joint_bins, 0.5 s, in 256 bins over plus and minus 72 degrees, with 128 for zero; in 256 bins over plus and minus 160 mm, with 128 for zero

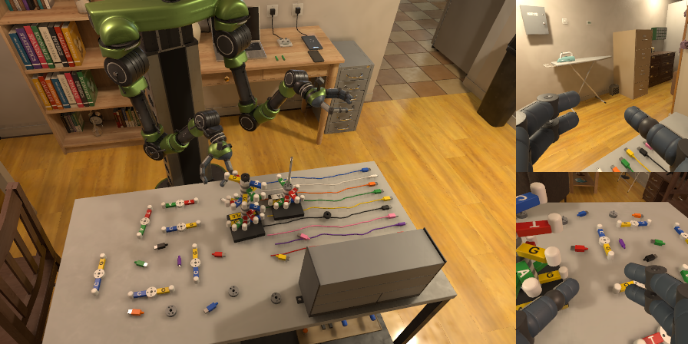R joints -36 3 134 -26 -83 122, 521 -106 924, 64 -58 -50, -55 -81 22, 44, tips 0 -31 146, 12 30 147, -12 30 147. L joints 28 9 141 34 -71 68, 570 437 1099, 81 58 -2, 57 -81 -14, 43, tips 0 31 145, 12 -30 146, -12 -30 146. Torso joints 460. Base. Camera 1310 -426 1837, -59 38 -72, 52 85 2

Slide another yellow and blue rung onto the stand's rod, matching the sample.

164 118 132 148 139 114 89 128 128 128 128 128 128 128 128 128 128 128 128 128 128 128 88 128 128 128 128 128 128 128 128 128 128 128 128 128
